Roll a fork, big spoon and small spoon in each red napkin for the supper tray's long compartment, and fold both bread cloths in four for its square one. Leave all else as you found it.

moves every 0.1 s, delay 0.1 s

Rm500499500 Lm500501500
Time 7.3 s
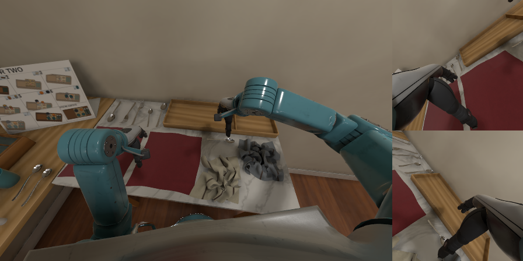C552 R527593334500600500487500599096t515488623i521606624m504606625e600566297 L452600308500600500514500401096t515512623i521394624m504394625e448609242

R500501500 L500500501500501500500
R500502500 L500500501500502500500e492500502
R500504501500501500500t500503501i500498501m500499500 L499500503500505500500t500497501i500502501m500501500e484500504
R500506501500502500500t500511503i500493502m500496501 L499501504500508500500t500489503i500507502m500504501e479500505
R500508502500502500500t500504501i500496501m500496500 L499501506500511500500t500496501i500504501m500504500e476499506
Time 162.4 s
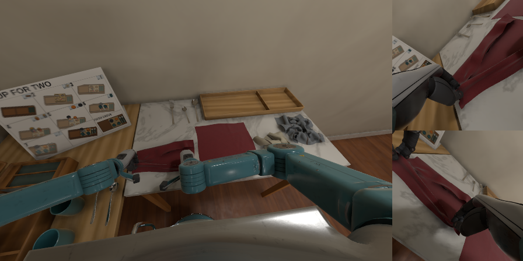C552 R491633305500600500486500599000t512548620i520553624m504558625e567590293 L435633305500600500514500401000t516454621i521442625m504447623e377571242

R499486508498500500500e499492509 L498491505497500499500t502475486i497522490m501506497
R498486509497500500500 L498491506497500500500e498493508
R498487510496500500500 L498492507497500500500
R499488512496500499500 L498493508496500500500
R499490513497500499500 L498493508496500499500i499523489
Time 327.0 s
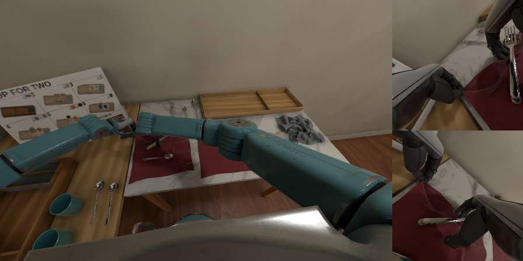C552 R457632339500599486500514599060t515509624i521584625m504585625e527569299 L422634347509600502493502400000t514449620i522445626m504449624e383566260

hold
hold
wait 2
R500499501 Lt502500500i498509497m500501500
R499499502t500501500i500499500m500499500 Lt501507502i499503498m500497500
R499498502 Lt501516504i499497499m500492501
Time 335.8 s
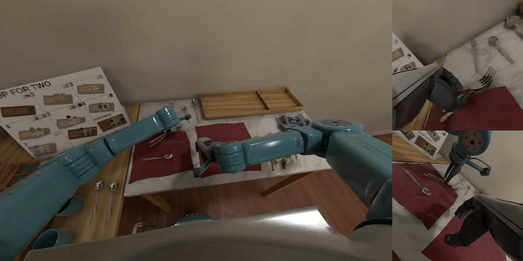C552 R506622311491600499469498595054t515512624i521581625m504582625e591570300 L462630350500600501565500424026t515473624i521433626m504432625e422579282

L501506501
L500506500
L500506500
L500505500
L500503500
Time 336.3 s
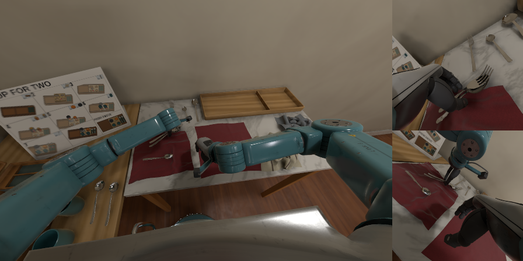C552 R506622311491600499469498595054t515512624i521581625m504582625e591570300 L462633350500600500564500423027t515474624i521432626m504432625e423580282

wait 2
Lt500498500i500503500m500503500
Lm500501500
Lt501493499i500505499m500502499
Lt501500500i500501500m500501500
Lt500497499i500503499m500502499
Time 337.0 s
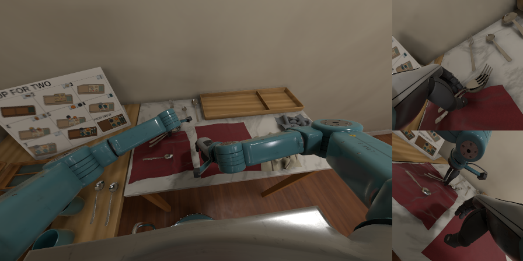C552 R506622311491600499469498595054t515512624i521581625m504582625e591570300 L462633350500600501564500423022t515472624i521435625m504434625e423580282

Lt500501500i500501500m500501500
hold
Lt500497500i500502500m500501500
Lt500493499i500505499m500502500
Lt500491498i500505498m500503499
Lt499503501i500498501m500499501
Lt500501500i500500501m499500500
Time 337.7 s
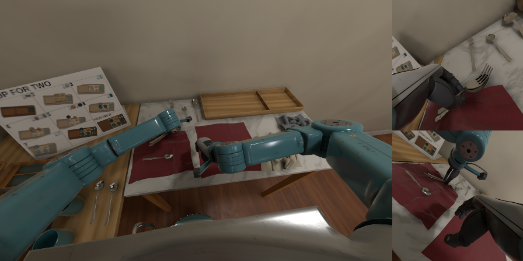C552 R506622311491600499469498595054t515512624i521581625m504582625e591570300 L462633350500600501564500423011t515465623i521441624m504437624e423580282

Lt500497500i500503500m500501500
Lt501492498i500507498m500503499
Lt500495499i500503499
Lt501494498i500505498m500503499
Lt501493498
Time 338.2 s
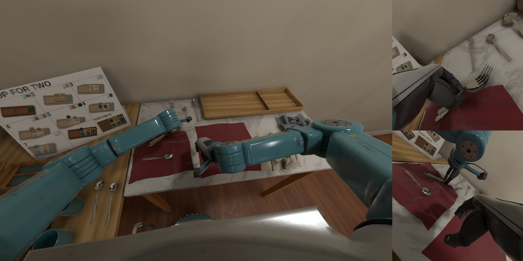C552 R506622311491600499469498595054t515512624i521581625m504582625e591570300 L462633350500600501564500423010t515465623i521441625m504438624e423580282

hold
hold
hold
hold
hold
Li499505499
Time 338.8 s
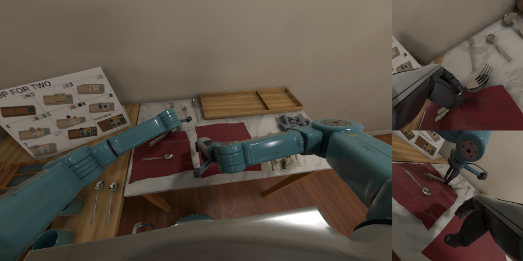C552 R506622311491600499469498595054t515512624i521581625m504582625e591570300 L462633350500600501564500423009t515465623i521441624m504439624e423580282

hold
hold
hold
Lt501493498m500502500
hold
hold
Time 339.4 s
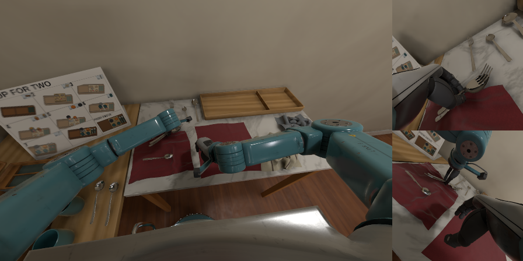C552 R506622311491600499469498595054t515512624i521581625m504582625e591570300 L462633350500600501564500423009t515465623i521441625m504439624e423580282

Li500506498
Lt501492498m500502499
hold
hold
Lm500503499
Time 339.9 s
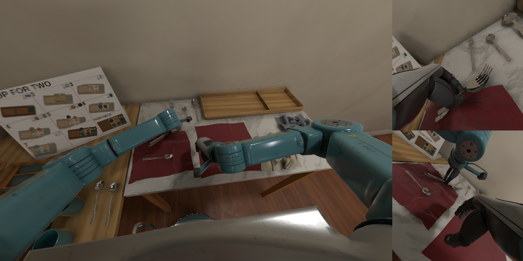C552 R506622311491600499469498595054t515512624i521581625m504582625e591570300 L462633350500600501564500423009t515464623i521442625m504440625e423580282

hold
hold
hold
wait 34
L500500500
L500498500
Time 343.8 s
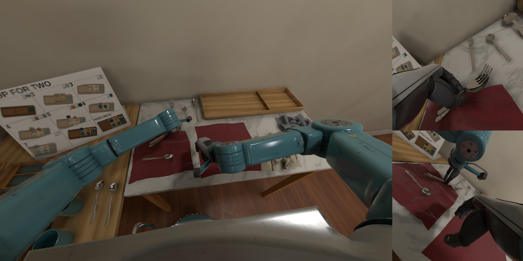C552 R506622311491600499469498595054t515512624i521581625m504582625e591570300 L462633350500600501564500423009t515465624i521442625m504440624e423580282

L500497500
L500497500
L500498500
L500497500i500504499
L500497500t500496499
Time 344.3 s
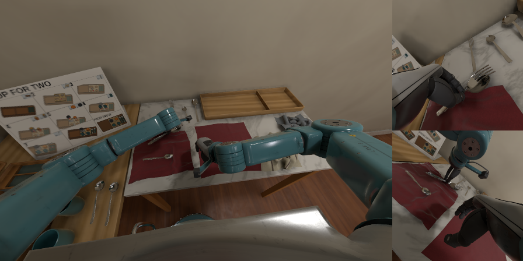C552 R506622311491600499469498595054t515512624i521581625m504582625e591570300 L462632350500600501564500423002t516460622i521445624m504442624e423580282

L500497500
Lt500496499m500501500
hold
hold
Lt500497499i500503499m500501500
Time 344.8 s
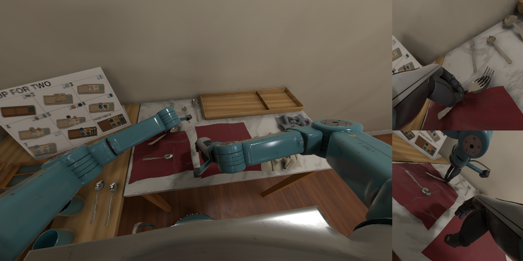C552 R506622311491600499469498595054t515512624i521581625m504582625e591570300 L462631350500600501564500423000t516457622i521447624m504443624e423580282

Lt500505503i500498502m500500502
Lt500502503i500500502m500502502
L500500500t500501502i500502501m500503501
L500499500t500496500i500504500m500505500
Rt500502500i500499500 L499498500t500497499i500502499m500501499
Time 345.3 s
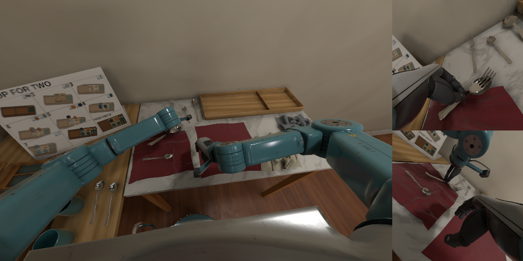C552 R506622311491600499469498595054t515512624i521581625m504582625e591570300 L462631350500600501564500423000t515460625i521447626m504445626e423580282

Rt500506500i500496500m500498500 L499497500t501493498i500505498m500502499
Rt500501500i500499500m500499500 L500495500t501495499i500504499
R500500501t500505500i500497500m500498500 L500494500500501500500e497495502
R499500502t499500500i500499500m500499500 L498494500500502500500
R498500505500499500500t500499500i500499500m500498500 L495495499500504500500
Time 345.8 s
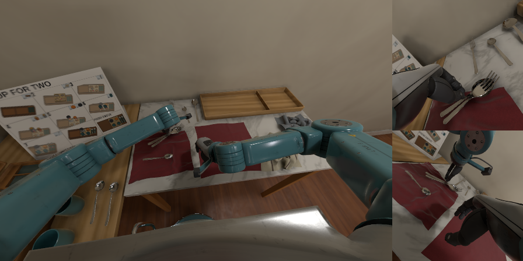C552 R506622312491600499469498595048t515516624i521578625m504580625e591571300 L462628350500600501564500423000t515457625i522448626m504448625e422579283

R497500507500497500500t500500501i500499500m500499500 L492496498500506499500
R496500510500497500500t500500501m500498500 L489497498501509498500
R495500511500496499500t500501500m500499500 L488498497501510498500
R494500512500496499500t500505499i500496500m500498500 L487498497500511499500
R495500512501496500500t500502499i500498500 L487498497500511499500
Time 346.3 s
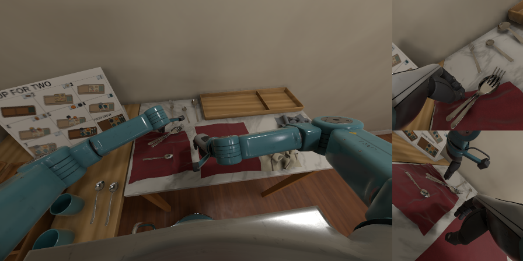C552 R504622316492600498464499593046t515516625i521577625m504578625e590569301 L457627349502600502552500415000t515458625i522448626m504448625e414578280

R495499512501496500500t500503500e498493505 L486498497500511498500
R494499513501496500500t500506499i500496499m500497499 L487498497500511498500
R493500514500496499500t500499500i500499500m500499500 L487498498501512499500
R492501515500496499500t500502500i500497500m500498500 L487499498501512499500
R489501517501495500500t500498501i500501501 L486500497501511498500
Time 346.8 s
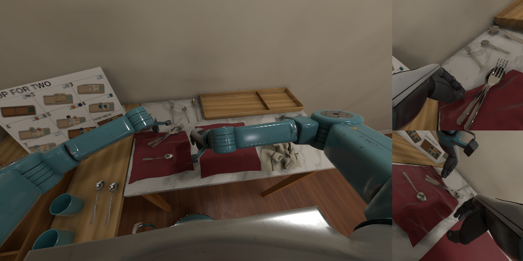C552 R501622323493600499457498590038t515521624i521573625m504576625e588566304 L450625347504600502533500405000t515458625i522448626m504448625e402576274

R487501518501495500500t500501500i500499500m500500501 L487500497501511498500t500496498
R486500520500495499500t500505499i500497499m500498500 L487500497501511498500e482490490
R486501521500495499500t500502500i500498500m500496500 L487499497501511499500i499503499
R486501521501495499500t500502500i500498500m500499500 L487499498501511499500
R486501521501495499500t500499501i500500501m500499500 L487501497501511498500t501497499
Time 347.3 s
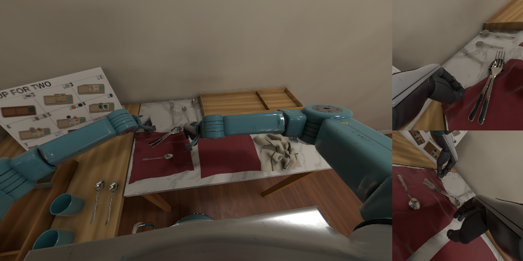C552 R494623333495600499449499586033t515524624i521571625m504573625e582564307 L444625346507600502513501401000t514457624i521448626m504448625e392572268

R485501522501495499500t500501500i500499500m500499500e484493507 L487501497501511498500
R485502521500495500500t500505499i500496499m500497499e483493507 L488500498501510499500
R484502521500495499500t500501500i500499500m500499500 L491500499500508499500
R483503520501496499500t500503500i500497500m500499500 L494500499500506499500
R481504520501496499500t500499500i500500501 L496500499
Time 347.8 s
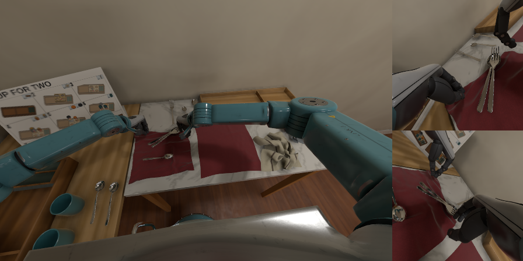C552 R485624345497600499441499581029t515526624i521569625m504571625e573561310 L438626345510599502495502400000t515458624i521448626m504448625e386568263

R480505520501496499500t500501500i500499500
R479505520501497499500t500505499i500497499m500498500
R480505519500497499500t500500501i500500499m500497500
R482504517500497499500t500502500i500498500m500499500 L500500500
R486503513t500498500i500502500m500498500
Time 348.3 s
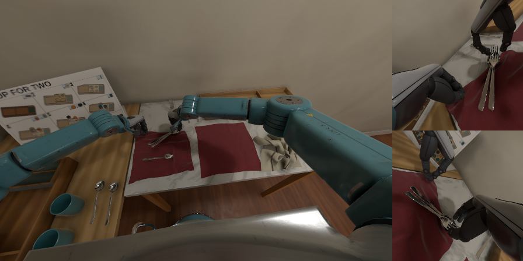C552 R475626355500600499436500577025t515528624i521566625m504569625e559561311 L437626345510599502494503400000t515458624i521448626m504448625e385568263

R490502509501499500500t500499500 L500500500500501500500
R495501505501499500500i500501500
hold
R500500501 Li500503499
hold
hold
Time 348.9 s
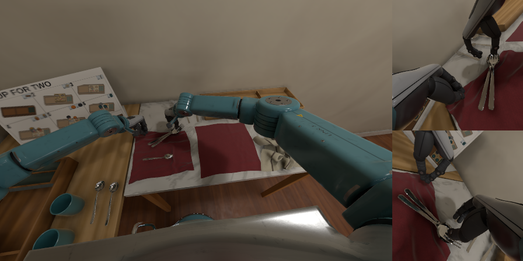C552 R471627358500600500435500576026t515526624i521567625m504567625e552561311 L437626345510599502493503400000t515458624i521448626m504448625e385568263

R500501499t500499500i500501500m500501500
R501501498500501500500t500497500i500503500m500503500
R501502498500503500500t500496500i500504500m500504500
R501502498500503500500t500497500
R501502498500503500500t500496500i500504500m500504500
R502502498500503500500i500502500
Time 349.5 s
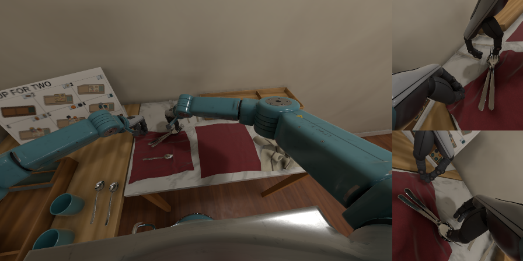C552 R471628358500600500437500577033t515523624i521571625m504571625e552562311 L437626345510599502493503400000t515458624i521448626m504448625e385568263

R502502498500504500500t500495500i500505500m500505500
R502502498500503500500t500497500i500502500m500502500
R501502498500503500500t500495500i500505500m500505500
R501503498500503500500m500503500
R500505498e499499500
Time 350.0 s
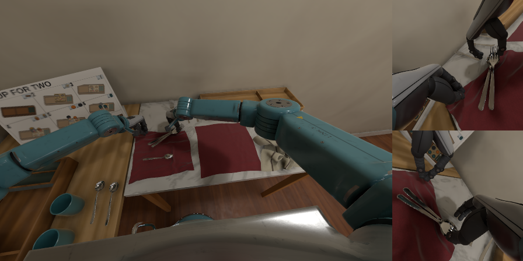C552 R472629357500600500442500581043t515518624i521576625m504576625e553563310 L437626345510599502493503400000t515458624i521448626m504448625e385568263

R500507499
R500507500
R500507500
R500508500
R500508500
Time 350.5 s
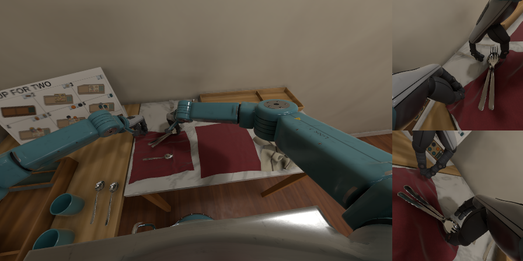C552 R472632356500600500443500582048t515515624i521578625m504578625e552564310 L437626345510599502493503400000t515458624i521448626m504448625e385568263

R500506500
R500504500
hold
R500501500
hold
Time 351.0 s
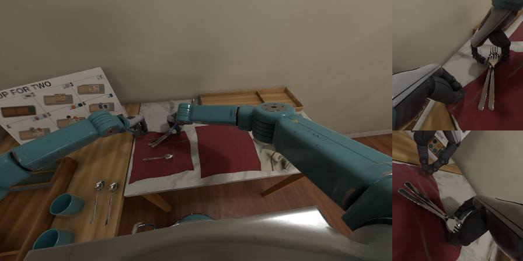C552 R472635356500600500443500582048t515515624i521578625m504578625e551565309 L437626345510599502493503400000t515458624i521448626m504448625e385568263

hold
Rt500503500i500498500m500497500
Rt501504500m500499500
Rt501508500i500496500m500498500
Rt500501500i500499500
Rt500504500i500497500m500498500
Rt500506499i500496500m500496500
Rt500507499i500495500
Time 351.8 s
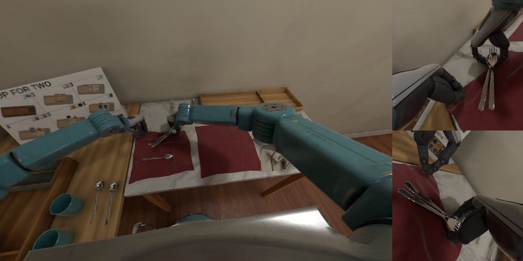C552 R472635356500600500443500582040t515520624i521575625m504576625e551565309 L437626345510599502493503400000t515458624i521448626m504448625e385568263

Rt500507499i500496500m500496500
Rt500505499i500496499m500497499
Rm500497499
Rt500501500i500498500m500498500
Rt500498501i500500501m500500501
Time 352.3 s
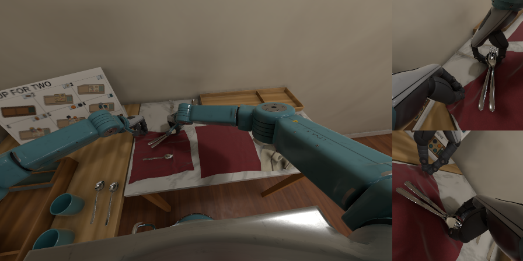C552 R472635356500600500443500582027t515528623i521569625m504570624e551565309 L437626345510599502493503400000t515458624i521448626m504448625e385568263

Rt500497501
Rt500496501i500501500m500501500
Rt500494501i500503500m500502500
Rt500496500
hold
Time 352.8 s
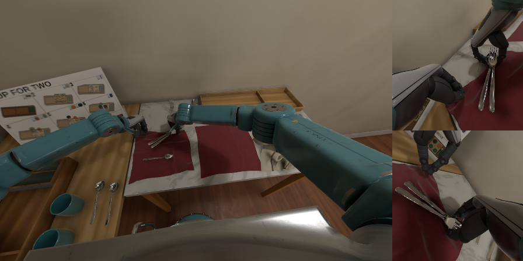C552 R472635356500600500443500582031t515524624i521570625m504571625e551565309 L437626345510599502493503400000t515458624i521448626m504448625e385568263

hold
hold
hold
R500499500
hold
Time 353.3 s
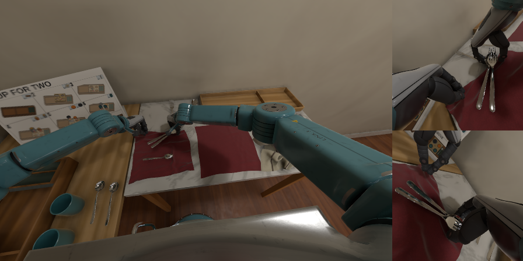C552 R472635356500600500443500582035t515522624i521572625m504572625e551565309 L437626345510599502493503400000t515458624i521448626m504448625e385568263

R500498500
R500497500
R500496500
R500497500
R500497500
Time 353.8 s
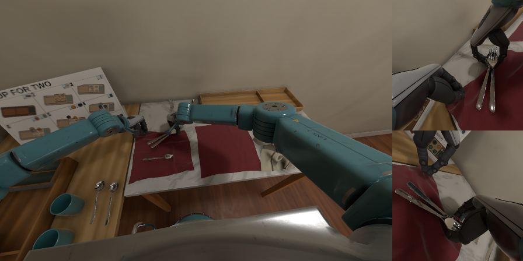C552 R472634356500600500443500582035t515522624i521572625m504572625e552565309 L437626345510599502493503400000t515458624i521448626m504448625e385568263

hold
hold
hold
hold
R500500501t500501500i500499500
Rt500506499i500496499m500498499
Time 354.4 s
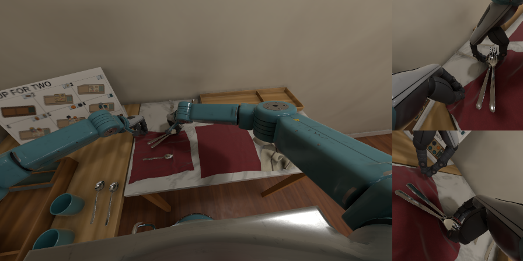C552 R472633356500600500443500582035t515522624i521572625m504572625e552564309 L437626345510599502493503400000t515458624i521448626m504448625e385568263

R499500501t500501500i500499500m500499500
Rt500503500i500498500m500499500
R499501501t501506499i500496499m500498500
Rt501507499i500495499m500497499
R499501501t501510498i500493499m500496499
